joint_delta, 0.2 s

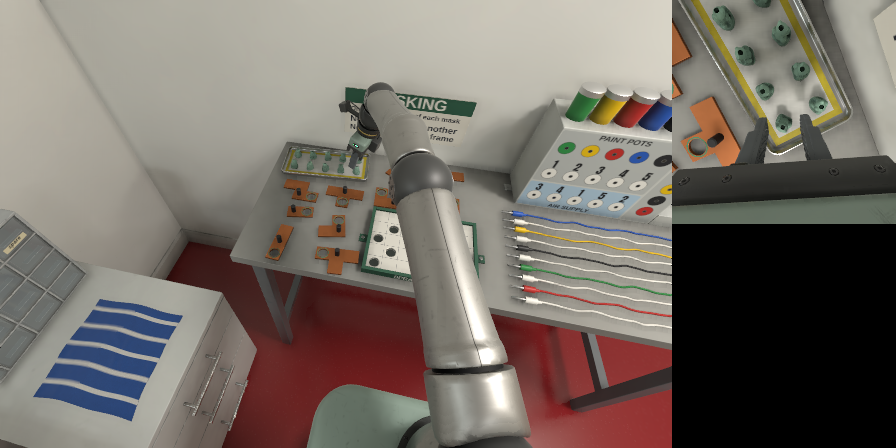R joints -18 72 -2 35 15 66 122, 753 269 51, 8 23 -97, 94 -34 0, 35. Torso joints 499. Camera 6 166 703, 60 13 -79, 22 -98 0

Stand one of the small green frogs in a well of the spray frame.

R501499501520501481494500
